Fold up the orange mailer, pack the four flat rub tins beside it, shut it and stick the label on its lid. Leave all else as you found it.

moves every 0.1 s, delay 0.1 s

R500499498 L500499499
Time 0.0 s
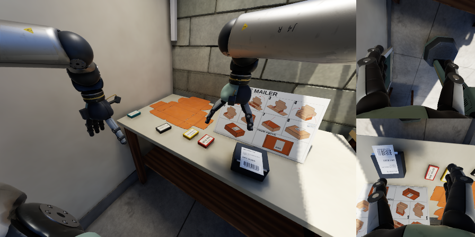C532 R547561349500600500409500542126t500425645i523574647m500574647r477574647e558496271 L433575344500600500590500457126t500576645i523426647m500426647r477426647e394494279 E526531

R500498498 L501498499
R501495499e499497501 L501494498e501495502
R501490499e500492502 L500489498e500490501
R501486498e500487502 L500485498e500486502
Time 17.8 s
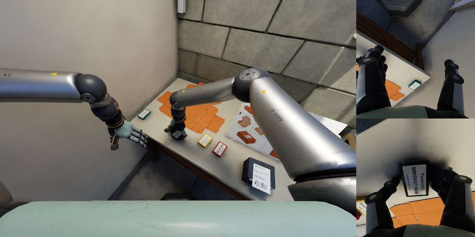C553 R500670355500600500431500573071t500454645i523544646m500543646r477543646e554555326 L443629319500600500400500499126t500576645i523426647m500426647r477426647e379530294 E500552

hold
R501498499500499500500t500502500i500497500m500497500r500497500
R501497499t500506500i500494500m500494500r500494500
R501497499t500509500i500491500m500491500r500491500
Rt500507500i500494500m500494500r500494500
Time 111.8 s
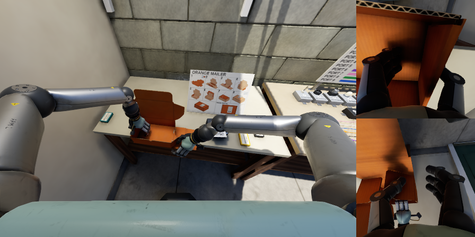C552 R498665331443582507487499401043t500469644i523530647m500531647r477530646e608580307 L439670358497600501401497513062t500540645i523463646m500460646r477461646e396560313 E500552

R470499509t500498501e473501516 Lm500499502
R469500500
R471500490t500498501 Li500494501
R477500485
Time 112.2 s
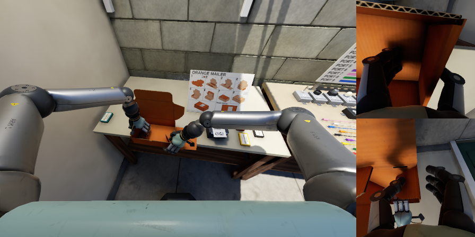C552 R485665333443582507487499401045t500468645i523530647m500531647r477530646e597581313 L439670358498600501401498513061t500540645i523462646m500461647r477462647e396560313 E500552

R495498498
R514496513 Li500494501m500499501
R526494517
R531492510t500501499 Lm500500501
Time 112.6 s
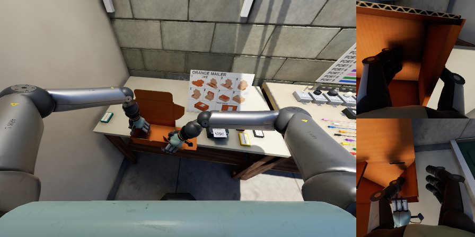C552 R486664334443582507487500401046t500467646i523530647m500531647r477530646e595581314 L439670358498600501401498513062t500540645i523462647m500461647r477462647e396560313 E500552

R536486495 Lr500496501
R538482481499502501500
R535488473494512506500t500501500e545494468
R529498471488522511500 Lm500501501
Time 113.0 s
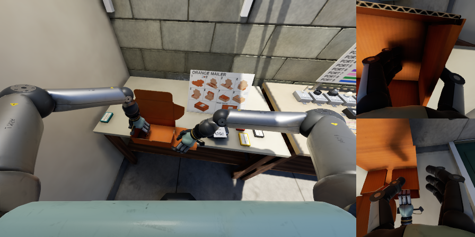C552 R501657331442581508483498401045t500468645i523530647m500531647r477530646e609576307 L439670358498600501401498513062t500540645i523462647m500461647r477462647e396560313 E500552

R521505474485527513500
R515509478485528514500
R512511479485529515500 Lm500501501
R511512479485529515500
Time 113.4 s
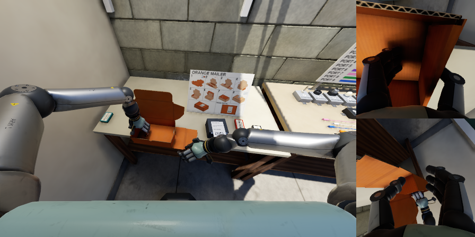C552 R510660320432571517449470419044t500468645i523530647m500531647r477530646e626580289 L439670359498600501401497513061t500540645i523462647m500461647r477462647e396560313 E500552

R511513480484530515500
R512514481484529515500
R513520485485527516500e507512472
R515527490485526518500e502515477 Lm500502501
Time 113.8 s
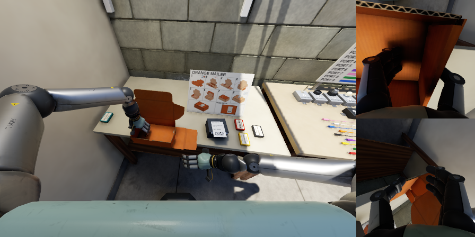C552 R515665312428561533431440459044t500468645i523530647m500531647r477530646e633586273 L439670359497600501401497513061t500540645i523462647m500461647r477462647e396560313 E500552

R516535501487522519500e496519485
R518542509489518520500 Li500493501
R517544513490514520500
R516542513491512518500
